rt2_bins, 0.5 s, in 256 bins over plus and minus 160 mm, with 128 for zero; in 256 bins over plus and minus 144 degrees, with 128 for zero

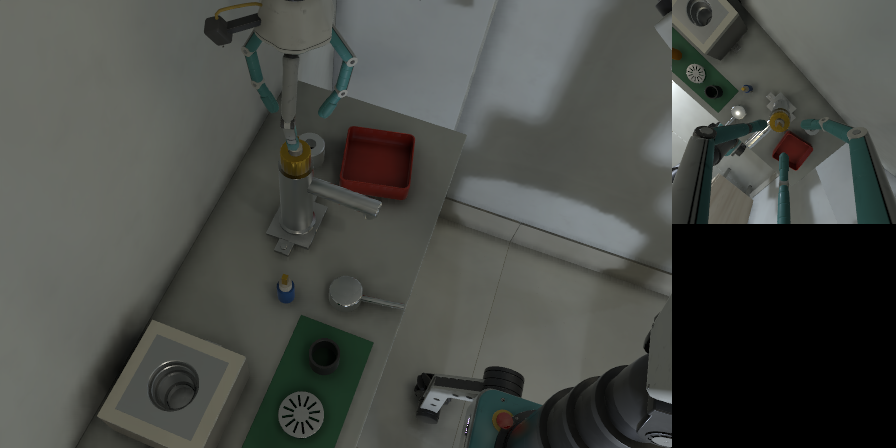R 550 -116 233, 0 0 -100, 23 -97 0, 59, tips 0 -36 200, 31 18 200, -31 18 200. Base. Camera 369 355 840, 13 -49 -86, -95 -31 4

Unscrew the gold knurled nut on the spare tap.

0 128 130 89 128 128 126 169 128 128 128 128 128 128 128 128 128 128 128 128
